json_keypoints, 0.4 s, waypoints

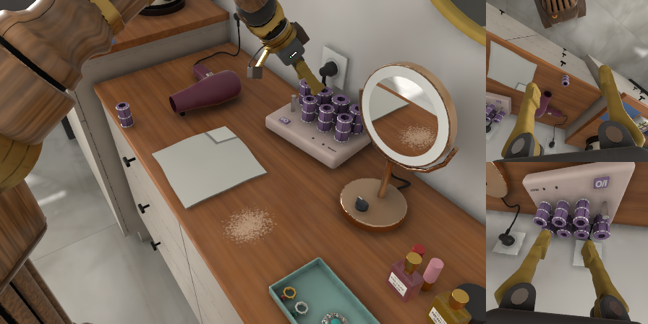R 577 -512 170, 27 -49 -83, 86 51 -2, 55. L 423 -13 268, 0 0 -100, 0 100 0, 100. Camera -177 -562 622, 71 19 -68, 23 -97 -4
{"right": {"points": [545.5, -453.8, 269.7, 545.2, -531.4, 170.8, 609.5, -493.2, 169.0]}, "left": {"points": [422.6, -13.1, 388.4, 422.8, 46.8, 268.4, 422.9, -73.2, 268.5]}}

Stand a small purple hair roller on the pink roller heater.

{"right": {"points": [524.8, -347.0, 267.9, 541.5, -419.2, 166.4, 593.1, -365.0, 164.0]}, "left": {"points": [410.6, 87.2, 391.6, 410.5, 147.4, 271.7, 410.6, 27.4, 271.5]}}
